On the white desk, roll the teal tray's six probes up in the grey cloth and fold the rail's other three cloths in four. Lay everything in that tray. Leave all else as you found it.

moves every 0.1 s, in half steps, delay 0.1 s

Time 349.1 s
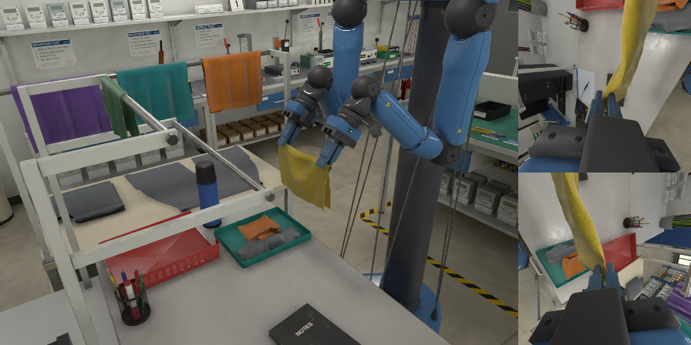C526 R514610517449580470431440459010e573611591 L538610477449580469569559542010e630611503

R537532496503500495500 L537532497502500496500
R536532499503498495500 L536530499502500496500
R533530500503498495500 L533530500503500495500
R532530502503500495500 L532530502503500493500
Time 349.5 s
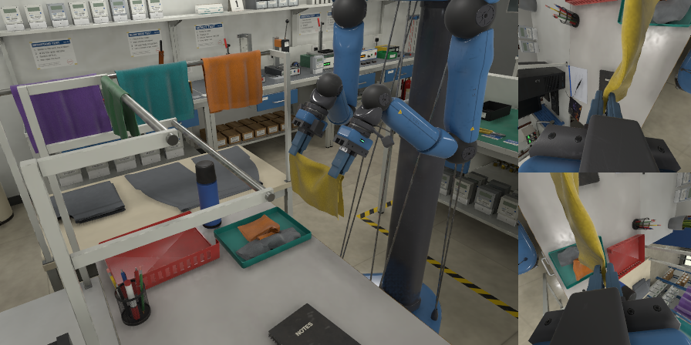C526 R522617516452583471429444457010e575611596 L546617476452583471571556543010e642611506

R530530503503500493500 L530530501503500493500
R528528502505500494500 L529530500505500494500
R529528500505500494500 L528530502505500494500
R530530503503500493500 L530528503503500493500
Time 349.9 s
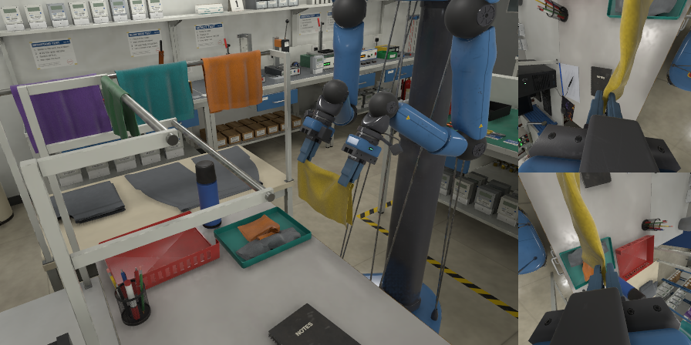C526 R529623516456586474427449456010e576611599 L553624476456586474573551544010e649609508

R530530503503500493500 L530528503503500493500
R528528502503500493500 L527528504503500493500
R525528503503500493500 L525528503503500493500
R524528505503500493500 L525530503503500493500
